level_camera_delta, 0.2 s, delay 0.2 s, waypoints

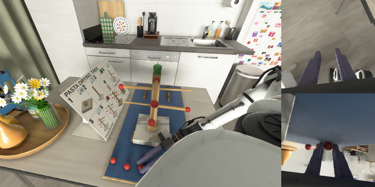R 5 529 235, -83 47 -31, 35 0 -94, 23. L -433 281 -101, -19 97 16, 47 -5 88, 36. Base. Head -50 36. Camera 555, 0 59 81, 100 0 0

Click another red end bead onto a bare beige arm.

R500480500500500501477 L500501500501501499500 B500500500
